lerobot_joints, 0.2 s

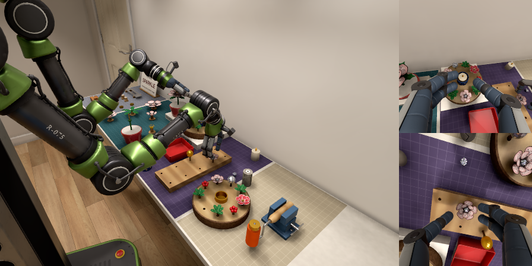R joints -21 20 91 10 -73 165, 604 0 77, 0 0 -100, -80 -59 0, 45, tips 0 -31 146, 12 31 147, -12 30 147. L joints 16 2 130 49 -90 78, 576 248 232, 76 4 -64, 6 -100 1, 26, tips 0 22 146, 12 -21 147, -12 -21 146. Torso joints 607. Base. Camera 301 -690 597, 29 81 -50, 94 -34 -1
{"right_j1.pos": -20.9, "right_j2.pos": 20.4, "right_j3.pos": 91.2, "right_j4.pos": 10.4, "right_j5.pos": -72.9, "right_j6.pos": 164.9, "right_grip.pos": 35, "right_thumb_x.pos": 0.0, "right_thumb_y.pos": -31.3, "right_thumb_z.pos": 145.9, "right_index_x.pos": 11.5, "right_index_y.pos": 30.8, "right_index_z.pos": 147.0, "right_middle_x.pos": -11.5, "right_middle_y.pos": 30.2, "right_middle_z.pos": 147.0, "left_j1.pos": 15.5, "left_j2.pos": 1.9, "left_j3.pos": 130.0, "left_j4.pos": 49.1, "left_j5.pos": -90.1, "left_j6.pos": 78.3, "left_grip.pos": 21, "left_thumb_x.pos": 0.0, "left_thumb_y.pos": 22.3, "left_thumb_z.pos": 145.9, "left_index_x.pos": 11.5, "left_index_y.pos": -20.9, "left_index_z.pos": 146.6, "left_middle_x.pos": -11.5, "left_middle_y.pos": -21.4, "left_middle_z.pos": 146.4, "t1.pos": 607.4, "forward.pos": 0.0, "left.pos": 0.0, "turn_left.pos": 0.0}

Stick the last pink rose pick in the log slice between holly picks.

{"right_j1.pos": -21.0, "right_j2.pos": 19.7, "right_j3.pos": 89.8, "right_j4.pos": 10.5, "right_j5.pos": -70.9, "right_j6.pos": 164.5, "right_grip.pos": 36, "right_thumb_x.pos": 0.0, "right_thumb_y.pos": -31.4, "right_thumb_z.pos": 145.8, "right_index_x.pos": 11.5, "right_index_y.pos": 30.9, "right_index_z.pos": 147.0, "right_middle_x.pos": -11.5, "right_middle_y.pos": 30.3, "right_middle_z.pos": 146.9, "left_j1.pos": 15.5, "left_j2.pos": 1.9, "left_j3.pos": 130.0, "left_j4.pos": 49.1, "left_j5.pos": -90.1, "left_j6.pos": 78.3, "left_grip.pos": 21, "left_thumb_x.pos": 0.0, "left_thumb_y.pos": 21.7, "left_thumb_z.pos": 145.7, "left_index_x.pos": 11.5, "left_index_y.pos": -20.8, "left_index_z.pos": 146.4, "left_middle_x.pos": -11.5, "left_middle_y.pos": -21.1, "left_middle_z.pos": 147.2, "t1.pos": 607.4, "forward.pos": 0.0, "left.pos": 0.1, "turn_left.pos": 0.0}
